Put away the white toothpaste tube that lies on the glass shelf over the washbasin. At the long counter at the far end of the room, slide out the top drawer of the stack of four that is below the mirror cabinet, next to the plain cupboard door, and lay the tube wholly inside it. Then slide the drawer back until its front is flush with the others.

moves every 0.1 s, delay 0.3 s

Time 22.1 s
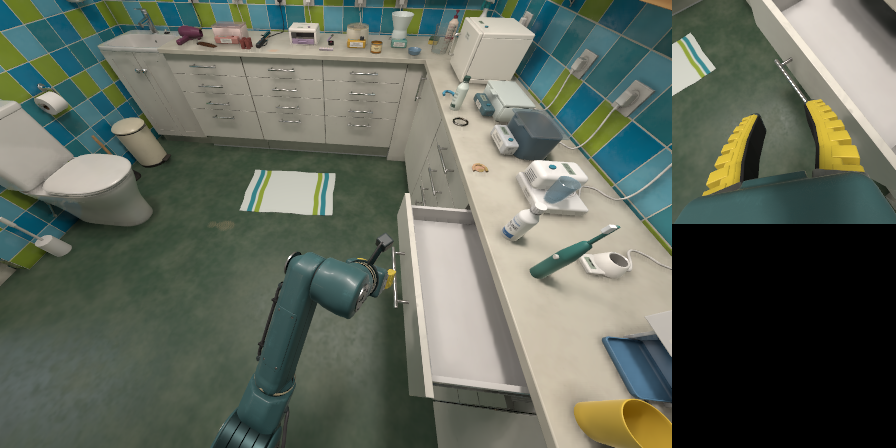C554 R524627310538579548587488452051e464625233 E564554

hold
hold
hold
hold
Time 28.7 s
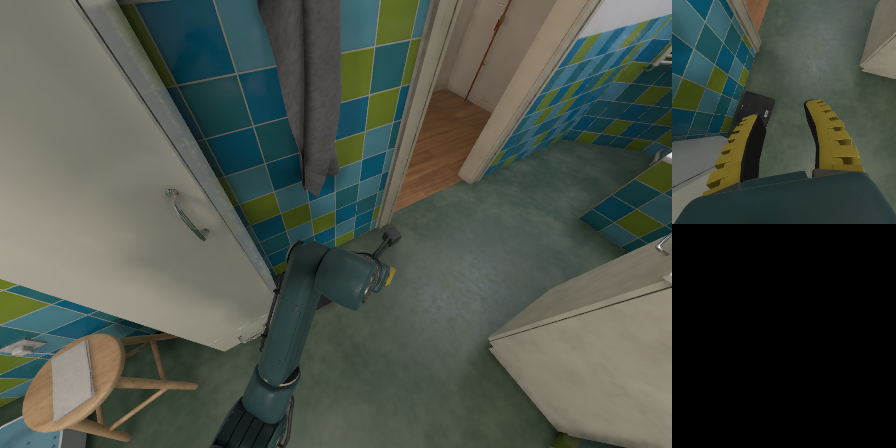C554 R523623310533582547586495449051e466622237 E564554

B503500512
B502500508
B501500504
hold
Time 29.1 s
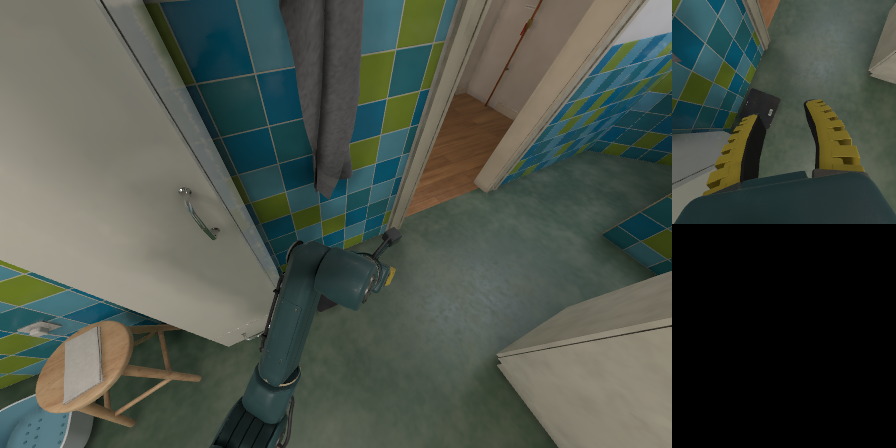C553 R523623310533582547586495449051e467622237 E564554

hold
hold
E498500
E486499
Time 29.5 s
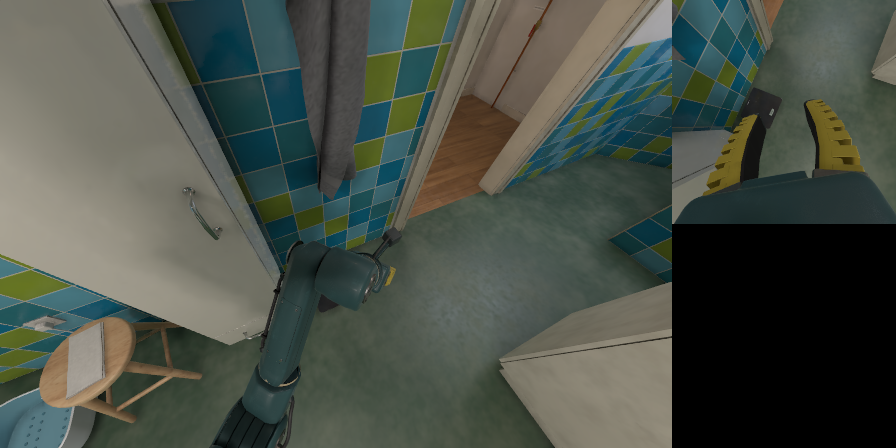C554 R523623310533582547586495449051e467622237 E564554

E463496
E433493
E402490
E376488
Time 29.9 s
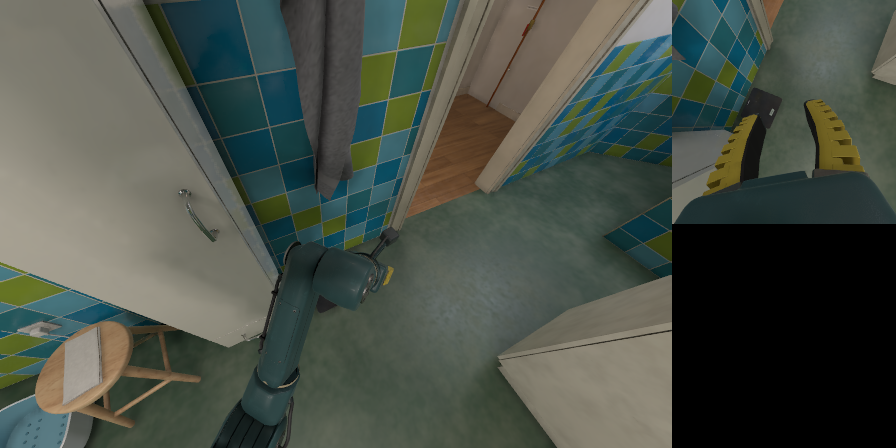C553 R521623311531582548587495452051e467622236 E562554

E357486
E345485
E342484
E348485
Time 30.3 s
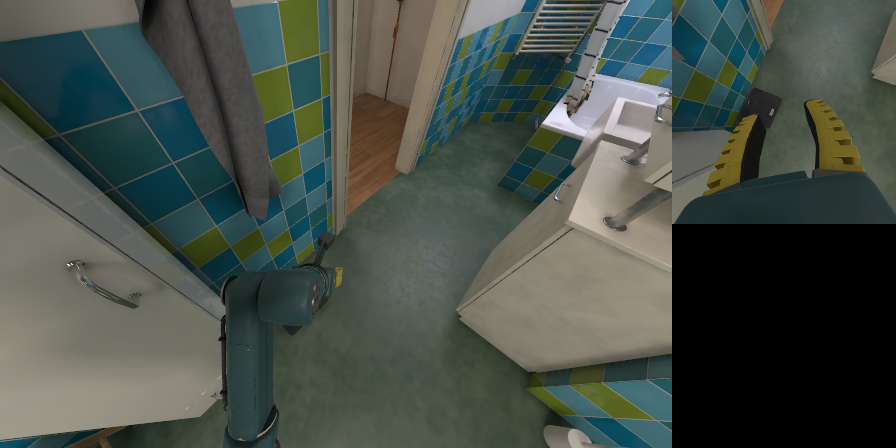C551 R486624312508582557600495493051e468623221 E537551

E362486
E384488
E412491
E445495
